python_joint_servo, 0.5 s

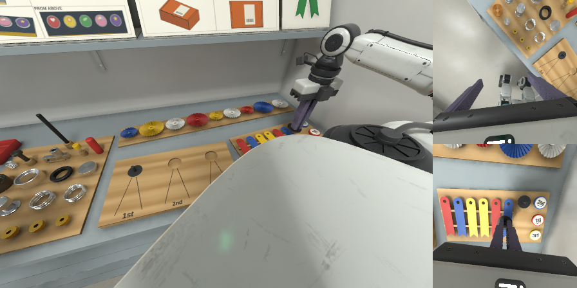R joints 85 131 -75 116 98 -99 24, 147 -578 81, 0 -1 -100, -61 -79 1, 8. L joints 132 44 -99 103 -55 103 -102, 382 198 247, 0 0 -100, 30 -95 0, 128. Torso joints 285. Base. Head -52 46. Camera 120 -63 416, 43 -55 -72, -78 -62 0
right.servo_j([1.478, 2.281, -1.302, 2.032, 1.703, -1.721, 0.421])
right.gripper.move(0.008)
left.servo_j([2.308, 0.772, -1.725, 1.803, -0.967, 1.801, -1.773])
left.gripper.move(0.128)
torso.move(0.285)
base.move(0.000, 0.000, 0.000)
head.move(-0.902, 0.801)

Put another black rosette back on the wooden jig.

right.servo_j([1.450, 2.036, -1.218, 2.253, 1.767, -1.726, 0.893])
right.gripper.move(0.000)
left.servo_j([2.310, 0.771, -1.724, 1.799, -0.966, 1.803, -1.774])
torso.move(0.284)
head.move(-0.901, 0.800)
